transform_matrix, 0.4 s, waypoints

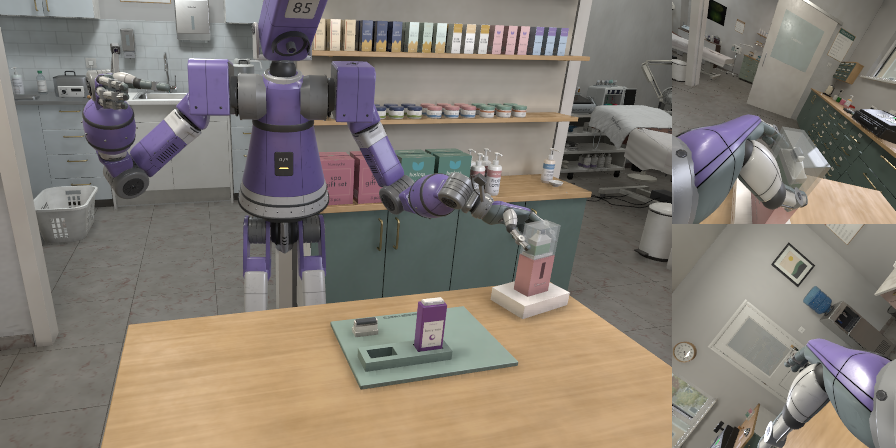R 401 -273 1332, 45 89 -3, 89 -45 3, 96, tips 15 -12 123, 21 106 124, 4 106 125, -13 107 122. L 423 575 1003, 77 32 -54, 37 -93 -2, 63, tips 21 -8 124, 26 -86 125, 9 -86 125, -10 -43 56. Base. Camera 1441 -12 1438, -93 11 -35, 11 99 3
right matrix: -0.015 0.894 0.447 0.401 0.046 -0.446 0.894 -0.273 0.999 0.033 -0.034 1.332; gripper: 0.096; thumb: 0.015 -0.012 0.123; index: 0.021 0.106 0.124; middle: 0.004 0.106 0.125; ring: -0.013 0.107 0.122
left matrix: 0.512 0.370 0.775 0.423 0.182 -0.929 0.323 0.575 0.839 -0.024 -0.543 1.003; gripper: 0.063; thumb: 0.021 -0.008 0.124; index: 0.026 -0.086 0.125; middle: 0.009 -0.086 0.125; ring: -0.010 -0.043 0.056
base: 0.000 0.000 0.000

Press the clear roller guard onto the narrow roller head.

right matrix: -0.017 0.896 0.443 0.402 0.052 -0.442 0.896 -0.271 0.999 0.038 -0.039 1.334
left matrix: 0.525 0.375 0.764 0.425 0.209 -0.927 0.312 0.576 0.825 -0.004 -0.565 1.008; gripper: 0.049; thumb: 0.018 -0.051 0.114; index: 0.022 -0.063 0.122; middle: 0.006 -0.063 0.120; ring: -0.010 -0.042 0.056
